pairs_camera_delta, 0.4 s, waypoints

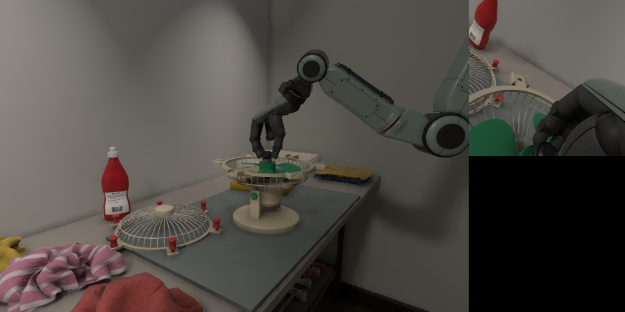R 94 -10 811, -1 98 18, -68 -13 72, 22, tips 12 35 147, 32 74 150, 8 79 149, -14 52 68. Base. Camera 347, 0 -98 -17

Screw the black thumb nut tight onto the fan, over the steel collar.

position x=+3 y=-1 z=+2 rotation rx=+0.0 ry=-7.3 rz=-1.5 grip=+3 thumb thumb_x=-1 thumb_y=-1 thumb_z=+0 index index_x=+0 index_y=+1 index_z=+0 middle middle_x=+0 middle_y=+1 middle_z=+1 ring ring_x=+0 ring_y=+0 ring_z=+0 | base forward=+0 left=+0 turn_left=+0.0
